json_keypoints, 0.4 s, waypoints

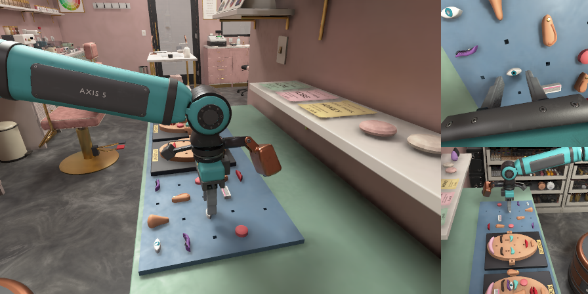R 812 89 50, 0 0 -100, -15 99 0, 42. Camera 802 -376 418, 7 90 -43, 100 -8 -1
{"arm": {"points": [811.7, 89.8, 169.8, 816.1, 58.6, 49.9, 807.0, 120.3, 49.7]}}

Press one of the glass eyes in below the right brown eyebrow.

{"arm": {"points": [811.5, 89.0, 151.0, 815.9, 58.0, 31.0, 806.7, 119.6, 31.0]}}
